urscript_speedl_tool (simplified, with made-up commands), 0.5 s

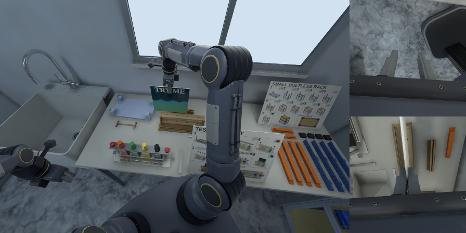R -24 484 551, 0 100 0, 11 0 99, 2. L -447 585 133, 0 100 0, 100 0 -9, 36. Base. Head -25 52. Camera 798, 0 79 61, 100 0 0

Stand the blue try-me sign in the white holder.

right: speedl(in_tool([0.127, -0.194, 0.041, -0.01, 0.00, 0.00]), a=5)
right: rq_move(255)
left: speedl(in_tool([0.000, -0.001, 0.000, 0.00, 0.00, 0.00]), a=5)
left: rq_move(171)
set_base([0.000, 0.000, 0.000])
set_head([0.00, 0.00])
